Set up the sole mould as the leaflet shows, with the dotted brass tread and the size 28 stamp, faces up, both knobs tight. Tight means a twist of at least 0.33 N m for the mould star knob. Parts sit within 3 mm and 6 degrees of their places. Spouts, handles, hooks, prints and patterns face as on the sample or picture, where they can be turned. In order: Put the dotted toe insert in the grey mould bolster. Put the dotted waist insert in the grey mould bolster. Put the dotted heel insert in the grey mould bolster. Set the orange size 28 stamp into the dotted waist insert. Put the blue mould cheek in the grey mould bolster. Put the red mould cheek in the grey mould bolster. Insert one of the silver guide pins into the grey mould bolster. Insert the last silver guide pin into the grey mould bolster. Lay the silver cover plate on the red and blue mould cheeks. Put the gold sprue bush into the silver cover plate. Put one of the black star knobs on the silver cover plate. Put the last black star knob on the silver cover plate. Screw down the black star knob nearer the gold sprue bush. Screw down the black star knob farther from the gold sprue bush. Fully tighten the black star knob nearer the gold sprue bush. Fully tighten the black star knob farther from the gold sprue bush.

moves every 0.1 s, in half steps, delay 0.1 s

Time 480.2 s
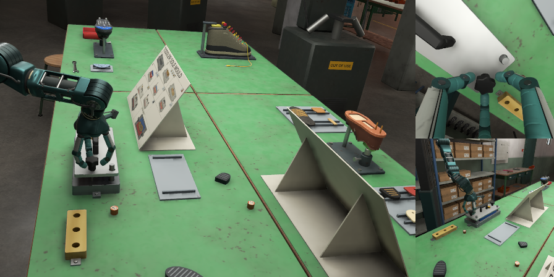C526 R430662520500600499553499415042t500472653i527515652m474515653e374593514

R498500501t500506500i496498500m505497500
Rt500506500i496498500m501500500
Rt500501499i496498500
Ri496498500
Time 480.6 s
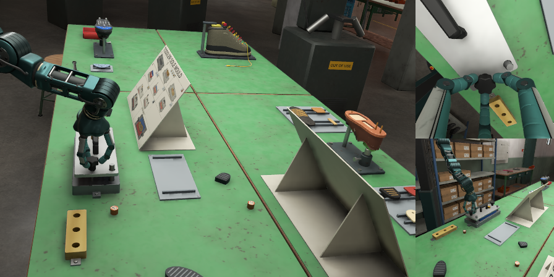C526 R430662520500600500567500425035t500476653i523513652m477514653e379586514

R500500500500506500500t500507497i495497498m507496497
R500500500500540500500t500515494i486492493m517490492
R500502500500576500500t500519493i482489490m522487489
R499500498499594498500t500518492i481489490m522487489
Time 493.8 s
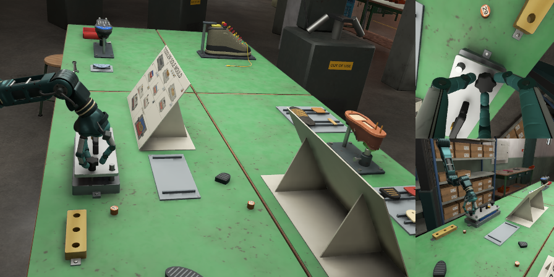C526 R431663520500600500401500484043t500470652i526515652m474515653e348614521

R499500498500492500500i502501501m498501500
R497500499498456501500
R500500500498422501500
R500500500500406500500
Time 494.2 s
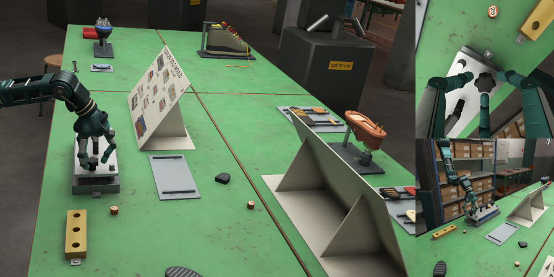C526 R430663520500600499407499464050t500467652i529517653m471516653e348614520

R502498499502402499500
R502500499501402502500
R502500499500402500500
R502500499500402500500
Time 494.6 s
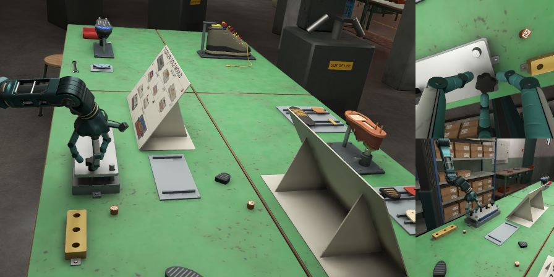C526 R430663520499600499453499412050t500467652i529517653m471517653e356609515

R502498499500402500500
R502498499500402500500
R500500500500404500500t500503500i497498500m503498500
R501500502501404502500t500504500i495497500m505497500
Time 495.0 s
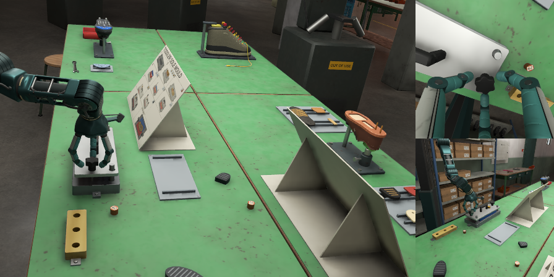C526 R430663520500600499524499403050t500467652i529517653m471517653e368599513

R501498502501412502500t500504500
R498498501500446500500t500504500i495497500m505497500
Rt500504500i495497500m505497500
R498502501500498500500t500504500i495497500m505497500
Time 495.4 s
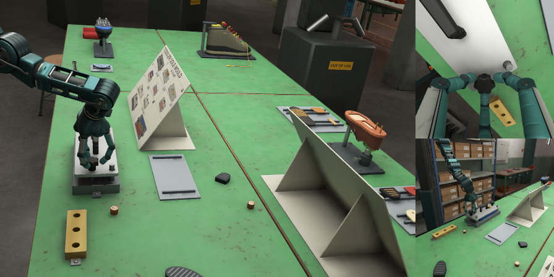C526 R431663520500600500568500427038t500472652i524514653m476514653e379586514

Rt500504501i495497500m500500499
Rt500504500i499500499m500500499
R500502500500510500500t500501500i497498499m504498499
R500502500500544500500t500508496i486492494m515491494
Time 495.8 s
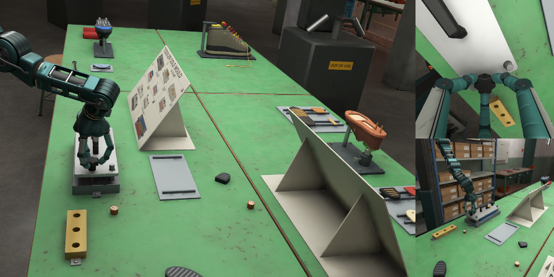C526 R431663520500600500567500426034t500475653i522512653m476514653e380585514

R500500500500578500500t500515493i478488489m524486489
R498500501500596500500t500519490i475486485m527484484
R498500501500598500500t500521490i473485483m529483483
R498498501502598499500t500520490
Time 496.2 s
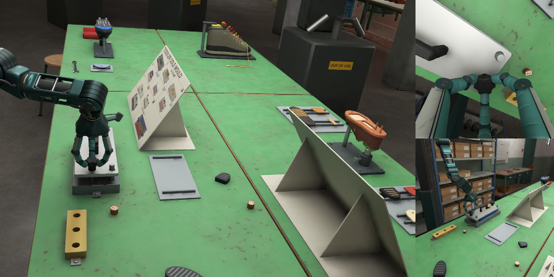C526 R431663520500600499517499402031t500477652i520511652m479512652e371597513

R498498501502598499500
R496498502500598500500
R496498502499598498500
R497498503499598498500
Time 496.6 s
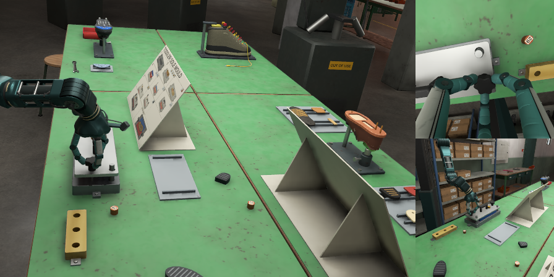C526 R431663520499600500448499414030t500477652i520511652m479512652e358608515

R497498503499598498500t500514494i480489490m520488490
R497498503500598500500t500504499i494497498m506496498
R497498503499590498500t500499500i501500500m499500500
R500498504499554498500t500499500m499501500
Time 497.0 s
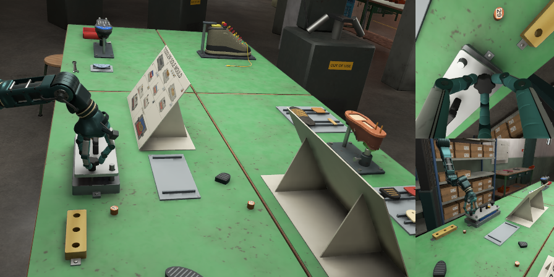C526 R431663520499600500405499469032t500476652i521512653m478513653e349613519

R500498504499520498500t500499499i501501499m498501499
Rt500498499i501500499
Rt500494500i505503499m495503500
Rt500493500i506503499m494503500
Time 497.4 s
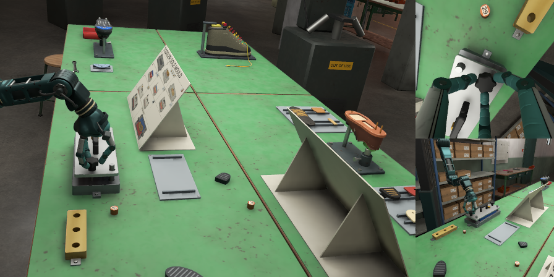C526 R431663520500600500401500485038t500474652i524514653m477514652e348614521

Ri506503499
R499500498500496500500t500497500i502501500
R499500498500468500500
R499502498498430501500
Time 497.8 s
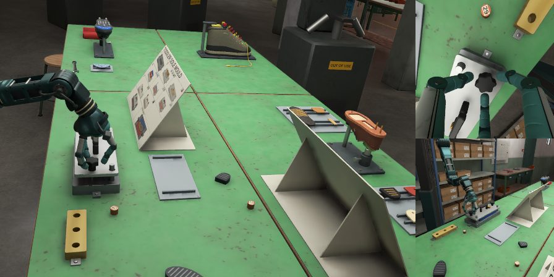C526 R430663520500600500402500481050t500467652i529517652m471517652e348614521

R500500500500408500500
R502498499500404500500
R502500499500404500500
R502500499500402500500
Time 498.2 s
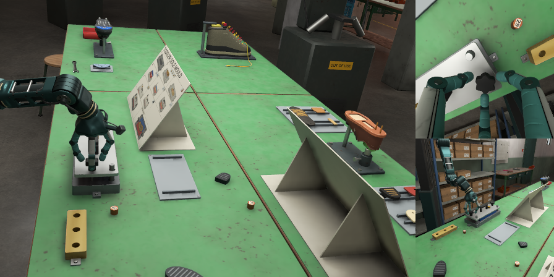C526 R430663520500600499433499425050t500467652i529517652m471517652e352612517

R502500499500402500500
R502498499500404500500
R500498500501404502500
R500500500501404502500i499499500m501499500
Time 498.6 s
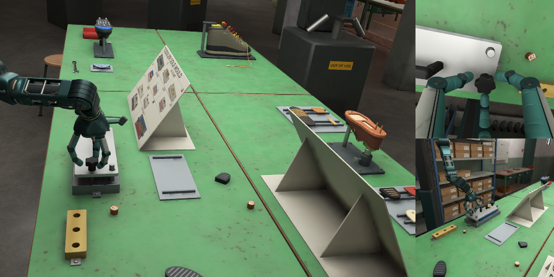C526 R430663520500600499499499400050t500467652i529517652m471517652e363604514

R500500500500404500500t500504500i496498500m504498500
R501498502500406500500
R501498502500436500500i496498500m504498500
R499500503500472500500t500503500i496498500m504498500
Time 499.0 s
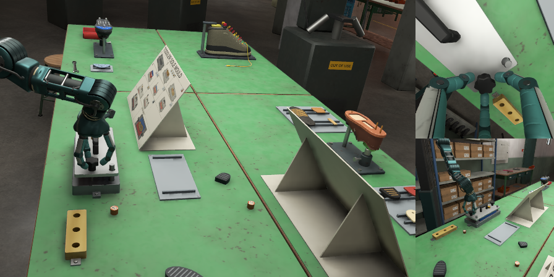C526 R431663520500600500562499422043t500470652i526515652m474515652e377590514

R497502499t500503500i496498500m504498500
Rt500503501i496498500m504498500
Rt500503501i496498500m499500500
R500500500500504500500t500504501i500500501
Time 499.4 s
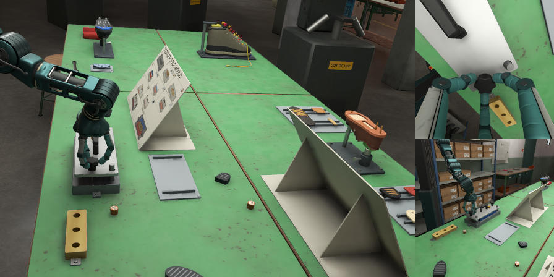C526 R430663520500600500567499426036t500473652i522513653m477513653e379586514

R501502502500534500500t500505500i501500500
R500502500500570500500t500502499i497498499m503498499
R499500498500592500500t500508496i489493495m512493496
R499498498502596499500t500514493i481489490m520489491
